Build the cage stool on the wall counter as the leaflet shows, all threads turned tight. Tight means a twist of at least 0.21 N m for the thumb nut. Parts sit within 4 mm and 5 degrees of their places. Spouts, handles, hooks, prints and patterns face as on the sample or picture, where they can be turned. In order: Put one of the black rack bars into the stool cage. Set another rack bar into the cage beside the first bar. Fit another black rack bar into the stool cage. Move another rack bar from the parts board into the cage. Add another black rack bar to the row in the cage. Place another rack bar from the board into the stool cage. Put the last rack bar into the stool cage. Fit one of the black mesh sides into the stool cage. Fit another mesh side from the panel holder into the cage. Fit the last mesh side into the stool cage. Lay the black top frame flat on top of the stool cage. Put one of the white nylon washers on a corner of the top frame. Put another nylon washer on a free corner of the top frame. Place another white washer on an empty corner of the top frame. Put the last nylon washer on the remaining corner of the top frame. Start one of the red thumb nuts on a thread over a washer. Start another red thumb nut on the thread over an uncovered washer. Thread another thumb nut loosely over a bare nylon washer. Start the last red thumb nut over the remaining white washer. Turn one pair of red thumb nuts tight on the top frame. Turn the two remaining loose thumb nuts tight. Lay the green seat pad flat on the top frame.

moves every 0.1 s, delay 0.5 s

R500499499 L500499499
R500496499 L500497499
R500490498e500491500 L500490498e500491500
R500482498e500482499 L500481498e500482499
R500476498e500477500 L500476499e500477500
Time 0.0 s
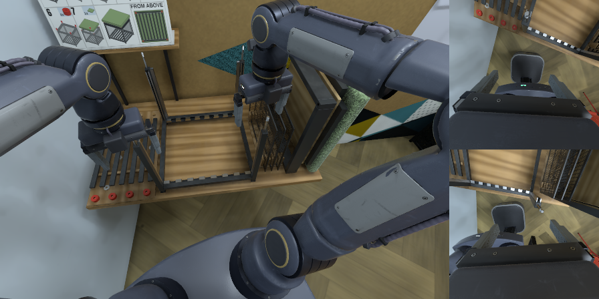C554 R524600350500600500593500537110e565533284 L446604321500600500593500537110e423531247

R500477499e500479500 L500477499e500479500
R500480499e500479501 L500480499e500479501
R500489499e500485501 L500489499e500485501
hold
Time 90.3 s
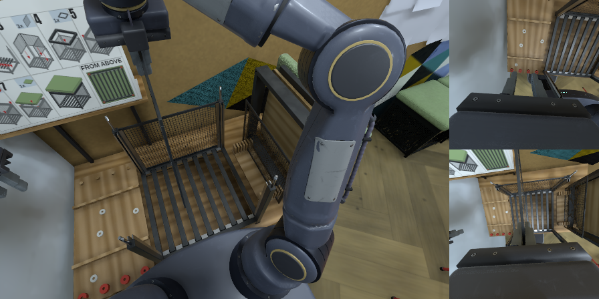C554 R458562345486597521593506537004e537535309 L383607302500600500593500537031e419532234

R475507488
R480506491
R489503494
hold
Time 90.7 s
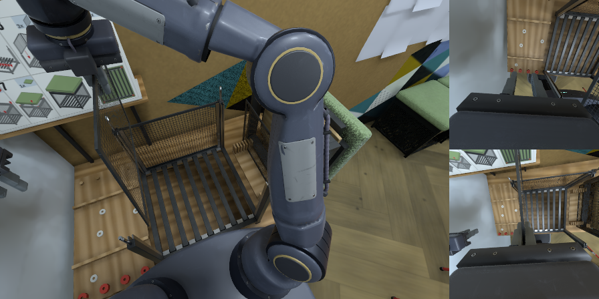C554 R438568338484597519593508537004e520538311 L383607302500600500593500537031e419532234

hold
R503499500
R502500499
R503506499
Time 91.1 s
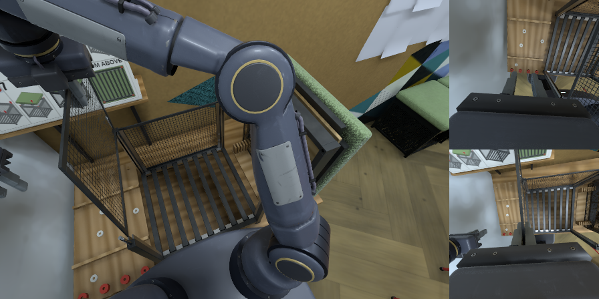C554 R427572333484597519592508537004e510541310 L383607302500600500593500537031e420532234

R504511499
R502512500
R499510500501500500500
R498511498502500499500
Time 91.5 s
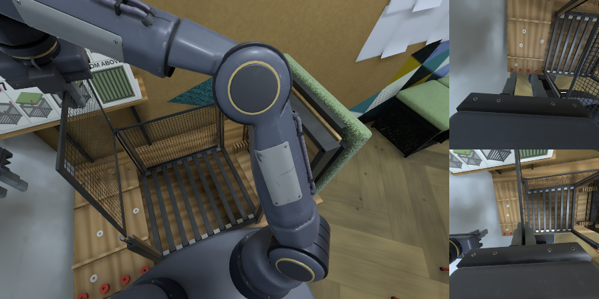C554 R427572333484597519592509537004e509542310 L383607302500600500593500537031e419532234

R499512496502500499500
R500514495503500499500e501501503
R500515495
R499517495502500499500
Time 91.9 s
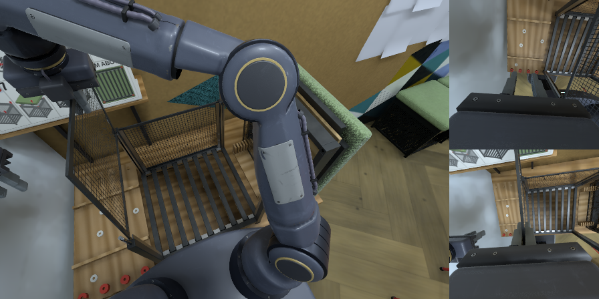C554 R427577334483597519592509537004e511541311 L383607302500600500593500537031e419532234

R499519495502500498500
R499524495502500498500
R499530496501500498500
R499534497
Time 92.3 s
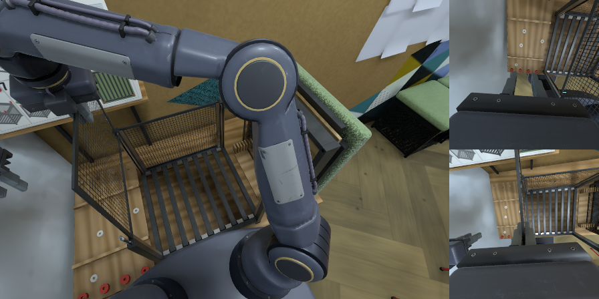C554 R426583332485596522593506537004e511541311 L383607302500600500593500537031e419532234

R500538498500500498500
R500543498
R501548499
R502552499
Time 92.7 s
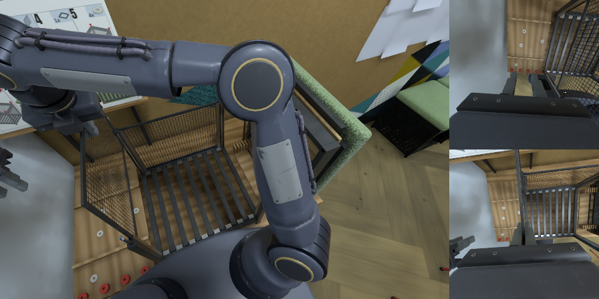C554 R424593330487596525593503537004e510542312 L383607302500600500593500537031e419532234

R502554499e489512511
R502552499e486515511
R502551500e485515509
R502544499e485513507
